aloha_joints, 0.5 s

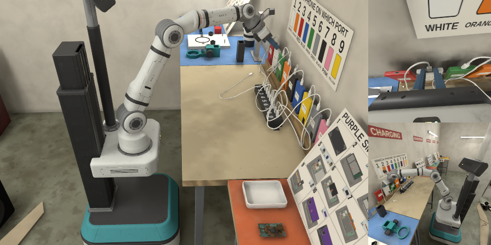R joints -26 25 67 -26 49 36, 735 251 174, 72 -1 -70, 0 -100 1, 20. Torso joints 236. Base. Camera 280 -1175 772, 1 81 -59, 100 -2 -1
[-0.457, 0.435, 1.165, -0.446, 0.853, 0.631, 0.18, 0.236, 0.000, 0.000, 0.000]

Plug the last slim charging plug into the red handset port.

[-0.502, 0.299, 1.219, -0.405, 0.986, 0.786, 0.38, 0.236, 0.000, 0.000, 0.000]
